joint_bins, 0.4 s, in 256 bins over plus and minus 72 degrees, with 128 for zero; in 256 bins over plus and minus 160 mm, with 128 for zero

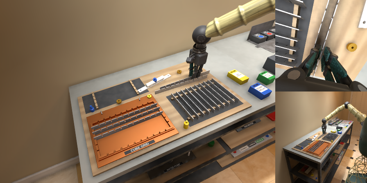R joints 140 54 16 104 -67 -56 -43, 687 -496 901, 0 0 -100, 92 -38 0, 13. Torso joints 619. Base. Camera 340 217 1490, 57 -47 -68, -69 -71 -9

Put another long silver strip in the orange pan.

128 128 128 128 128 128 128 2 128 128 128 128
